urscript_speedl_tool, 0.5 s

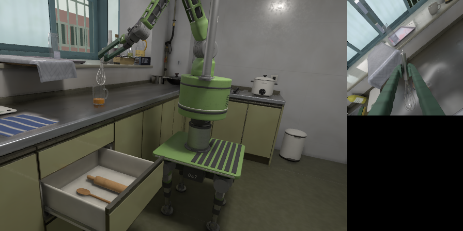R -447 19 1339, -79 49 36, 58 43 68, 19. Camera 739, 2 27 96, 100 -8 0

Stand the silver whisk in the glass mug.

speedl(in_tool([0.121, -0.040, 0.074, 0.14, 0.23, -0.64]), a=5)
rq_move(255)
